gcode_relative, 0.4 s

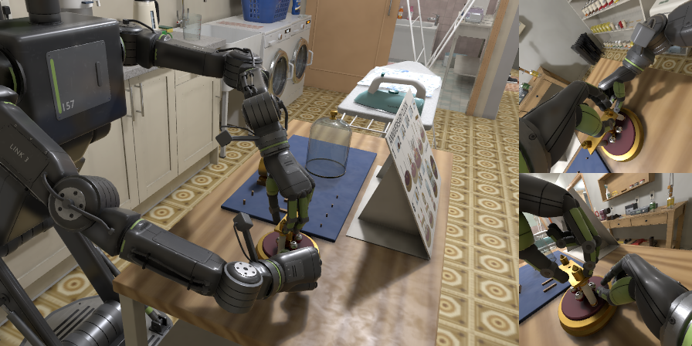R 636 -9 44, -26 80 -54, 88 43 21, 0, tips 18 38 124, 16 57 126, 6 44 75, -10 40 66, -21 39 59. L 598 -13 116, 1 1 -100, -89 46 -1, 22, tips 15 -28 124, 24 -65 125, 7 -65 125, -10 -39 63, -22 -40 57. Base. Camera 814 -677 596, -34 81 -47, 91 41 6

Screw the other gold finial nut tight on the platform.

T1 G91 G1 X0.0 Y0.0 Z0.0 A0.0 B0.0 C0.0 S8.9
T2 G91 G1 X0.0 Y-0.5 Z0.8 A-0.1 B0.0 C3.6 S20.6
T2 M100 (thumb) -0.1 -3.0 0.4
T2 M100 (index) 0.0 2.0 0.0
T2 M100 (middle) 0.0 2.5 0.0
T2 M100 (ring) 0.0 -0.7 1.3
T2 M100 (little) 0.5 0.7 1.8
